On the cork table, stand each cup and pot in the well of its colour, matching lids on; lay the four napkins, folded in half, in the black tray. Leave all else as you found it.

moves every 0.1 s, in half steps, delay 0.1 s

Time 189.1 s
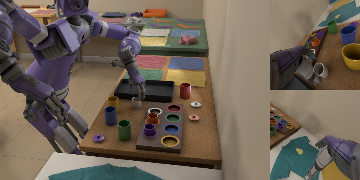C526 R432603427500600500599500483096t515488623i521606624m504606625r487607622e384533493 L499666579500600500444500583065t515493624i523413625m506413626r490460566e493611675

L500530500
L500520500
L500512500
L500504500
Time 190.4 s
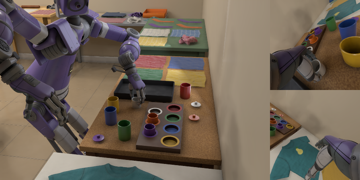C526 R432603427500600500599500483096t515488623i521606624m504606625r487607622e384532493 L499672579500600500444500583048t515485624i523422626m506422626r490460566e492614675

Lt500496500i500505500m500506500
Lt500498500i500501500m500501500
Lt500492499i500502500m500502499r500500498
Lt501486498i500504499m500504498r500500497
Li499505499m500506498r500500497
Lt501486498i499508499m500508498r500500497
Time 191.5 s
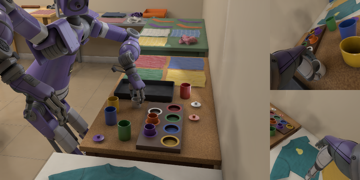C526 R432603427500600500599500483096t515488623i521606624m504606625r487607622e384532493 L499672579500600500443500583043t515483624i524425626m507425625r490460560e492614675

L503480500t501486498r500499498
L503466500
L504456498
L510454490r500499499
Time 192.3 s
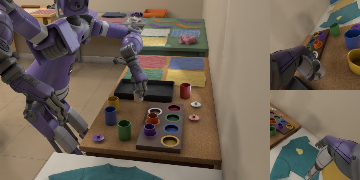C526 R432603427500600500599500483096t515488623i521606624m504606625r487607622e384532493 L503660576500600500443500582043t515483624i524425626m507425625r490458557e496608672

L547498453500498500500
L546498452500496500500
L545498453
L543498455
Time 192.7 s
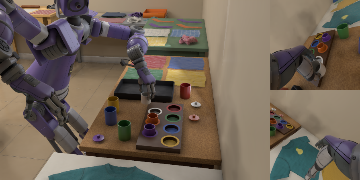C526 R432603427500600500599500483096t515488623i521606624m504606625r487607622e384533493 L512659566500600500441500581043t515483624i524425626m507425625r490457556e501607661

L540500460498498499500
L531506468
L521514478500498500500
L511522488500498500500
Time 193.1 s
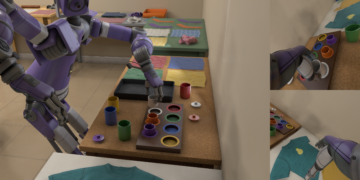C526 R432603427500600500599500483096t515488623i521606624m504606625r487607622e384533493 L520659558500600500440500580043t515483624i524425626m507425625r490457556e503607653

L504526495
L500524500e497508498
L500520500e498504499
L500512500
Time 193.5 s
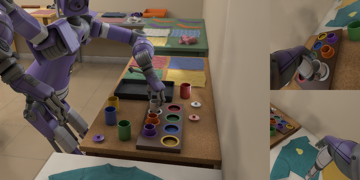C526 R432603427500600500599500483096t515488623i521606624m504606625r487607622e384533493 L522664556500600500439500579043t515483624i524425626m507425625r490457556e502610651

hold
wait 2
L502500501
hold
L502504501
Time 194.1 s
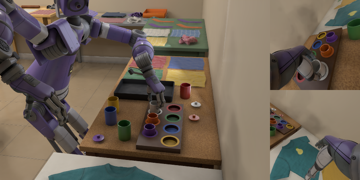C526 R432603427500600500599500483096t515488623i521606624m504606625r487607622e384533493 L522666556500600500439500579043t515483624i524425626m507425625r490457556e502610651

L502506501
L500506500
L500506500
L500506500
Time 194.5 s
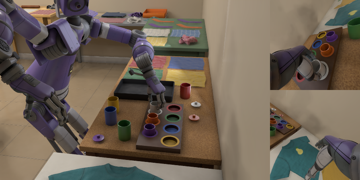C526 R432603427500600500599500483096t515488623i521606624m504606625r487607622e384533493 L522667556500600500439500579043t515483624i524425626m507425625r490457556e502611651

L500506500
hold
hold
hold
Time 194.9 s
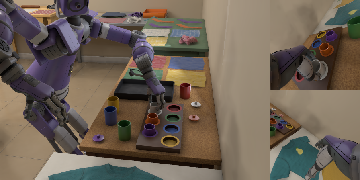C526 R432603427500600500599500483096t515488623i521606624m504606625r487607622e384533493 L522668556500600500439500579043t515483624i524425626m507425625r490457556e502611651

L500502500
L500506500
L500508500
L500508500
L500506500
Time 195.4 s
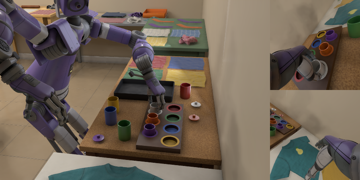C526 R432603427500600500599500483096t515488623i521606624m504606625r487607622e384533493 L522669556500600500439500579043t515483624i524425626m507425625r490457556e502612651

L500506500
L500504500
hold
hold
Lt500493499i500504499m500503499
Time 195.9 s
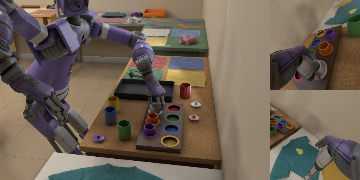C526 R432603427500600500599500483096t515488623i521606624m504606625r487607622e384533493 L522670556500600500439500579044t515484624i524425625m507425625r490457556e501612651

Lt501500500i500501500m500501500
Lt500501500i500499500m500499500
Lt500501500i500498500m500498500
Lt500502500i500497500m500497500
Lt500503500i500497500m500497500
Lt500508500i500492500m500492500r500501504
Lt500508500i500491500m500491500r500502506
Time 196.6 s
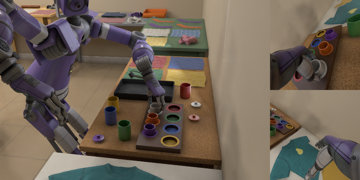C526 R432603427500600500599500483096t515488623i521606624m504606625r487607622e384533493 L522670556500600500439500579050t515487624i524422626m507422625r490457556e501613651

Lr500503507
Lt500502500r500501505
Lr500500504
Lr500500503
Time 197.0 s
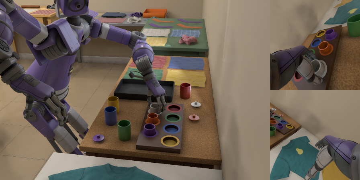C526 R432603427500600500599500483096t515488623i521606624m504606625r487607622e384533493 L522670556500600500439500579066t515494624i524413626m507413625r490460564e501613651

hold
hold
L500492500
L500480500
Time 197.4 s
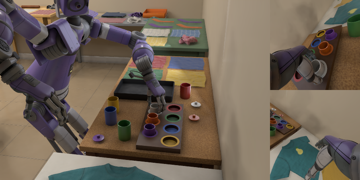C526 R432603427500600500599500483096t515488623i521606624m504606625r487607622e384533493 L522670556500600500439500579066t515494624i524413626m507413625r490460566e501613651

L500466500
L502456501
L512452504500496500500
L527456510500492500500t500497500i500502500m500503500
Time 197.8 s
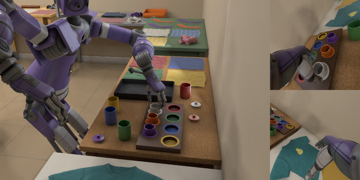C526 R432603427500600500599500483096t515488623i521606624m504606625r487607622e384533493 L522663556500600500439500579066t515494624i524413626m507413625r490460566e502610651

L548474519500486500500t500492500i500508500m500508500e505476506
L568488526500480500500t500488500i500511500m500512500
L580498530500476500500t500489500i500512500m500512500
L585500530500474500500t500490500i500507500m500505500
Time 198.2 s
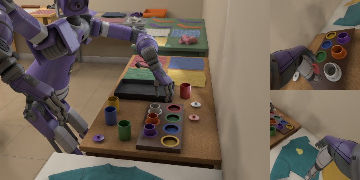C526 R432603427500600500599500483096t515488623i521606624m504606625r487607622e384532493 L533658560500600500430500572048t515485625i524422626m507423626r490460566e503605653

L586500532500474500500t500497500i500506500m500505500
L586500532500474500500t500497500
L586500532501474498500t500499500m500502500e505490486
L586502532501474498500t500494499i499504499m500504499r500500499e506490482
